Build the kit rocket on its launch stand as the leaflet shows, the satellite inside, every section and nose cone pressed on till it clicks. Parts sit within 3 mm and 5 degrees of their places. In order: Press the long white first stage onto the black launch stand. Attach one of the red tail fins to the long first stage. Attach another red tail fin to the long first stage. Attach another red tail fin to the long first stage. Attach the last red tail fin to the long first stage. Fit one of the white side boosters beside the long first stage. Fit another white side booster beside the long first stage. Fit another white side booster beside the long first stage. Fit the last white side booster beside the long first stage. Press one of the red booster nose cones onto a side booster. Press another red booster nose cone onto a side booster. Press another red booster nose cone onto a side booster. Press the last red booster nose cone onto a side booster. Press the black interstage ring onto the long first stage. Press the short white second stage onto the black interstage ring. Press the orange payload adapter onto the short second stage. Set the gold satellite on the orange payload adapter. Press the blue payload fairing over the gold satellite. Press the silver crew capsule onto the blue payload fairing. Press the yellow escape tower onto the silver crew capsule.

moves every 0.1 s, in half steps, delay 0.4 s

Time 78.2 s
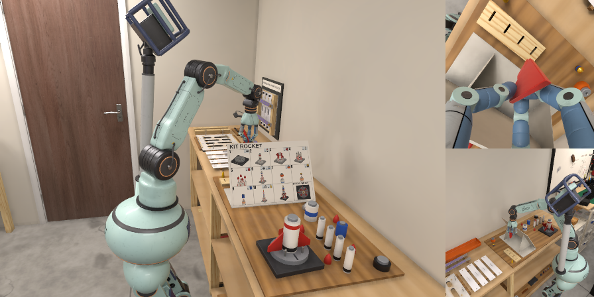C520 R533616607499600506592498539000t500488644i508504643m498504644e478531544

R518448396
R516472388502506504500
R514502386504512504500
R514540396504516504500
R511574412504518504500
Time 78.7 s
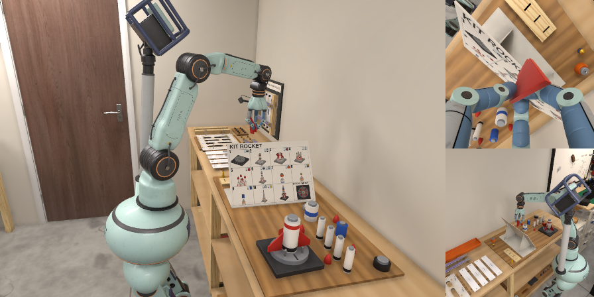C520 R539594583498600507588498547000t500488644i508504643m498504644e471524530

R507596434502516504500
R505608452502514504500
R503612466502510502500
R502608478500508500500
R500596488500506500500
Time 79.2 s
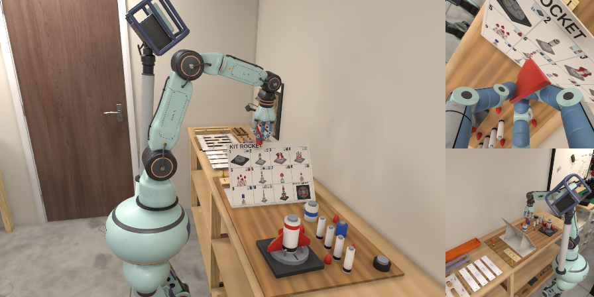C520 R543602557495599511593500536000t500488644i508504643m498504644e467521520

R498584492
R500570494500502500500
R500558498
R500534500
R500510500
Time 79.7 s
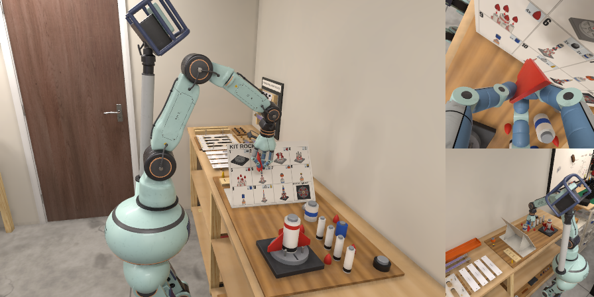C520 R543631550494599513596502529000t500488644i508504643m498504644e475524520

hold
hold
B500499500
B500494500
B500487500
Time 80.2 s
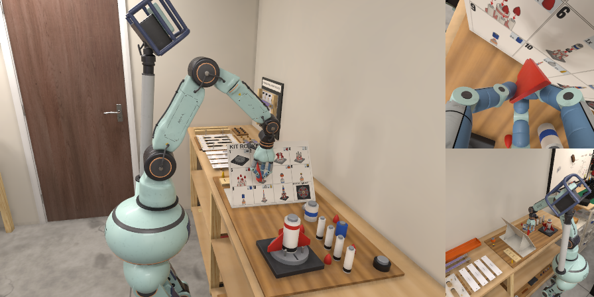C520 R544641549494599513596502528000t500488644i508504643m498504644e481526521

B501481500
B501475500
B501471500
B501468500
B501467500
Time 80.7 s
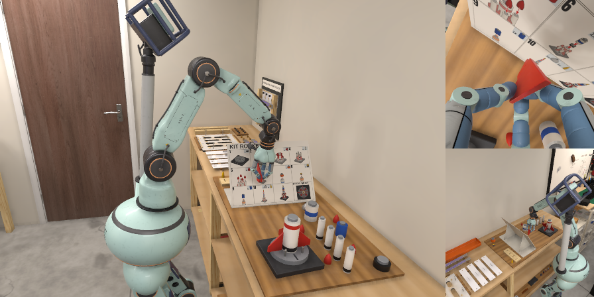C520 R544641546494599513596502528000t500488644i508504643m498504644e482526519

B501466500
B501466500
B501468500
B501472500
B501477500
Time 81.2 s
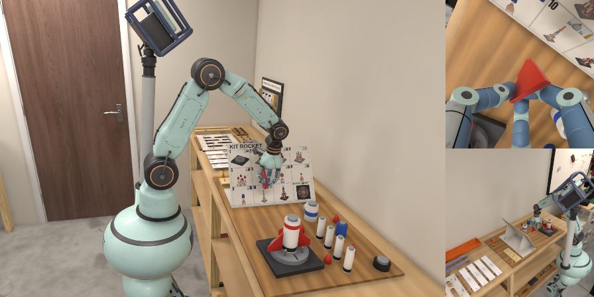C520 R549641530494599513596502528000t500488644i508504643m498504644e486526504

B501482500
B500488500
hold
hold
hold
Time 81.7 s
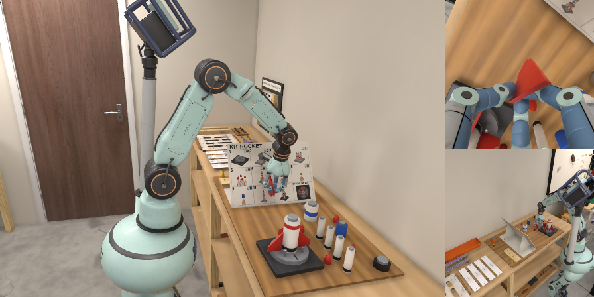C520 R553641515494599513596502528000t500488644i508504643m498504644e490526488

hold
hold
hold
hold
hold
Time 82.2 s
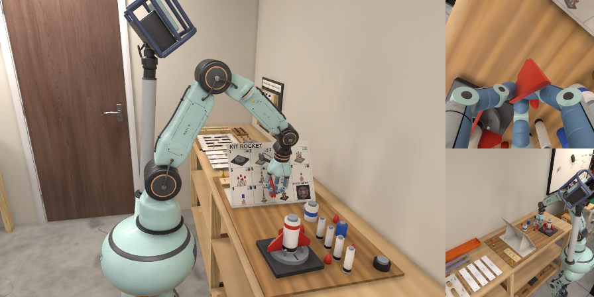C520 R553641513494599513596502528000t500488644i508504643m498504644e491526485

R520492498
R540482493
R556478477
R565480455
R565482427
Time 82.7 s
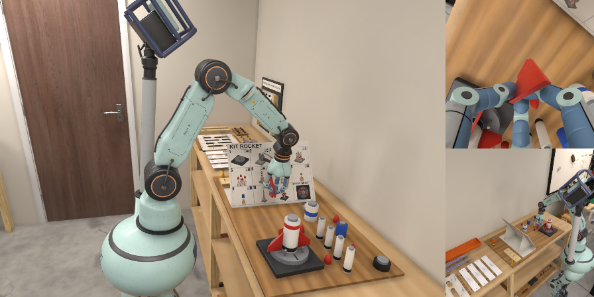C520 R554641513494599513596502528000t500488644i508504643m498504644e491526485

R560488403
R548496391
R540504385
R528512382
R516522382
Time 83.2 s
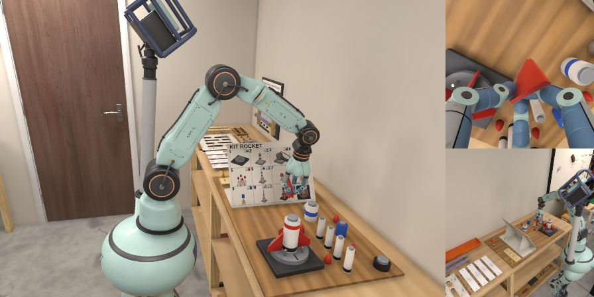C520 R570635501494599513596502528000t500488644i508504643m498504644e498530482

R502532384
R492544388
R476554404
R461562425
R455562453
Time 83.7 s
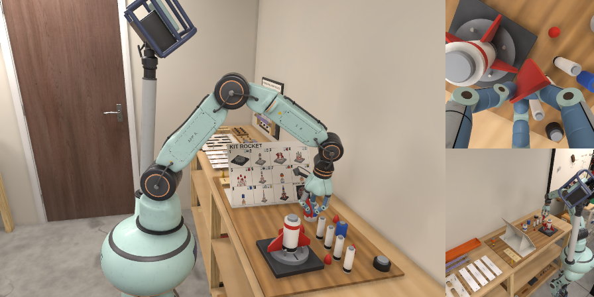C520 R579638470494599514596502528000t500488644i508504643m498504644e506535471

R454560475
R468550495
R482540504
R492522506
hold
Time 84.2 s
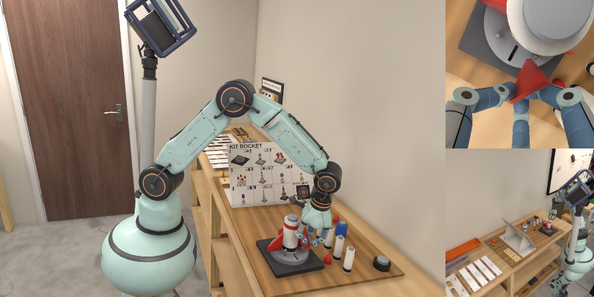C520 R571654449494599514596502528000t500488644i508504643m498504644e509538461

R500500500
hold
hold
R500504502498504500500
R500506504496506500500
R500508504
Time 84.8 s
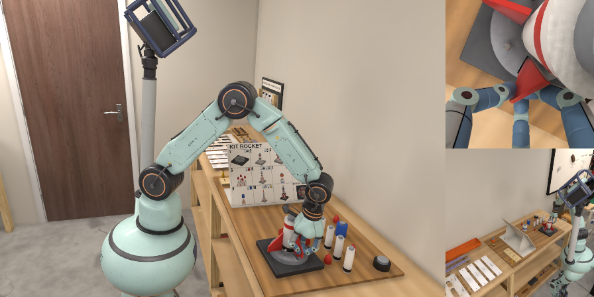C520 R567661449494599513596502528000t500488644i508504643m498504644e510540460

R500510500
R498512500
R498512500
R500512500
R500512500
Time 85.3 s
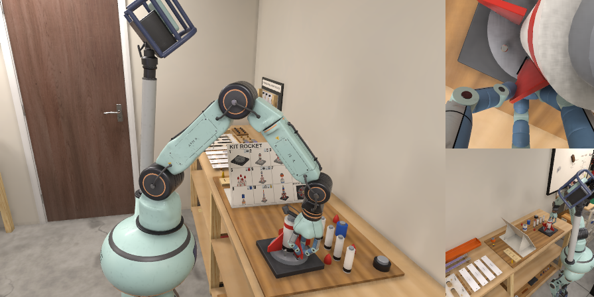C520 R567662450495599512597502525000t500488644i508504643m498504644e511540460

R500512500
R500510500
R500510500
hold
hold
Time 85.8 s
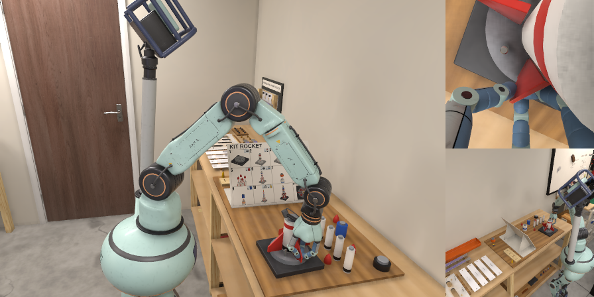C520 R567666450495599512597502525000t500488644i508504643m498504644e512541460

R500500500
hold
hold
hold
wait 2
Rt500510494i488493492m513491490
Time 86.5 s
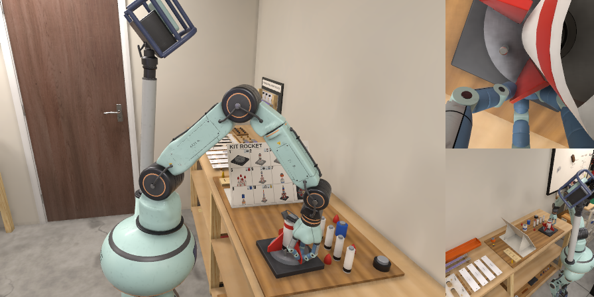C520 R567667450495599512597502525000t500488644i508504643m498504644e513542460

Rt500501500i499500500m501500500
Rt500498500i502501500m498501500
Rt500496500i503502500m497502500
Rt500493500i504502500m489505500
Rt500491501i505503502m486506501
Rt500495502i506504503m488505502
Rt500499502
hold
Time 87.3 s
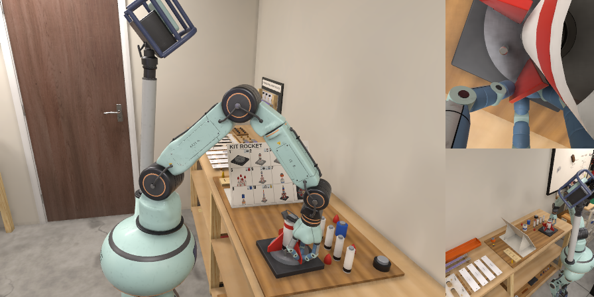C520 R567667450495599512597502525007t500485645i511506643m495505644e513542460

Rt500501500i502501501
hold
hold
hold
hold
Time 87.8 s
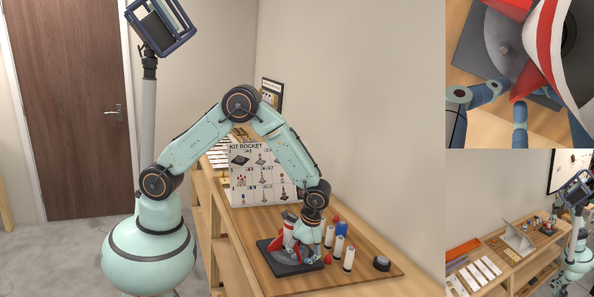C520 R567667450495599512597502525025t500479647i517510646m482511646e513542460

R502480498
R504458496
R508438496502506498500
R514426500502514498500t500494500i505503500m494503500
R526420514506528498500i506504500
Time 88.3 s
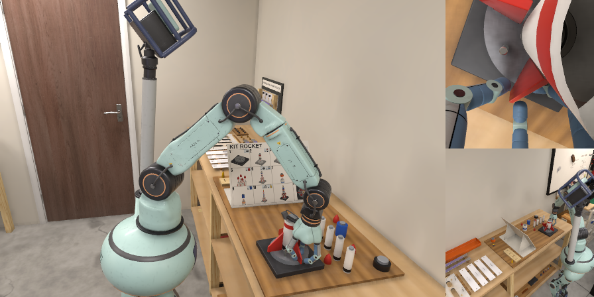C520 R567666450494599512597502525025t500479647i518510647m482511646e513542460

R538424529508540498500i505503500
R543442535510546498500
R545460535512548498500
R541476533514548500500
R539482535514548500500
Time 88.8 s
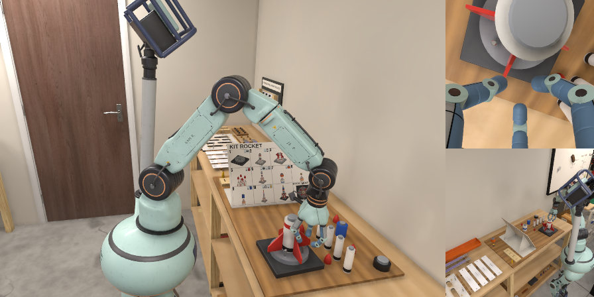C520 R571648451498599515600500510035t500474647i522512647m478513646e506536461

R537488535514548500500
R537492537516548502500
R539498537516548502500
R541502537518546502500
R543506541518544504500
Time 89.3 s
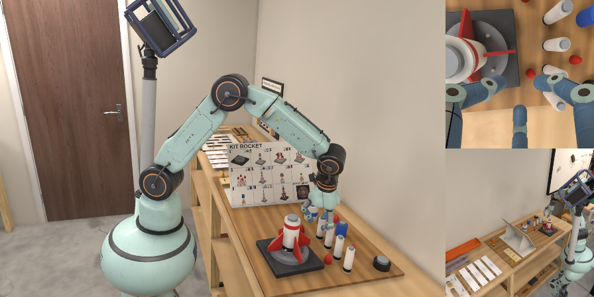C520 R583639462508597525594502465038t500473647i523513647m476514646e505535464

R545512543518540504500
R543522541516534504500
R537532537512528504500
R524538522508520502500
R510536510506510500500
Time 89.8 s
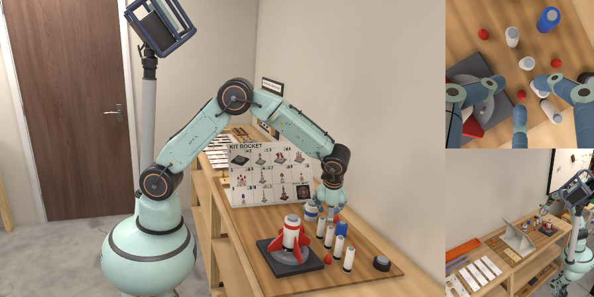C520 R594639473516593534570513430038t500473647i523513647m476514646e509538465

R502522502
R500506500
hold
R500500500
R500502498
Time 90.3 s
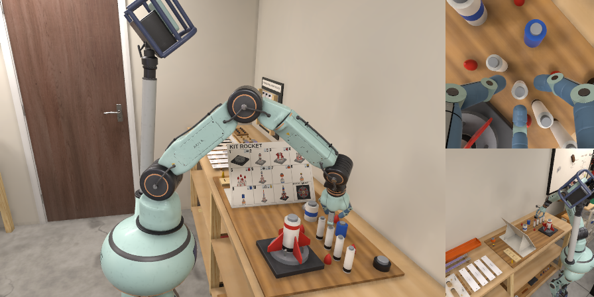C520 R601648480520590539555522419038t500473647i523513647m476514646e516544466

R496512494500502500500
R492526490
R494540492
R498550496i499500500
R500546500t500505498i494496497m505497498
R500534500t500502500i498499500m502498500
